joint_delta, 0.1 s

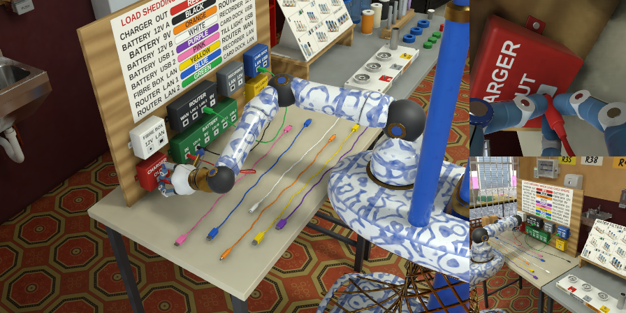R joints -4 83 69 95 30 -87 116, 624 357 68, 92 -1 -40, -40 6 -92, 6, tips 0 -9 142, 8 9 145, -8 9 145. Torso joints 557. Base. Camera -273 1089 975, 51 -61 -60, -80 -60 -8

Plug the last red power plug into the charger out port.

R499502498483496512495509t500514491i473480477m526481478 B500500500
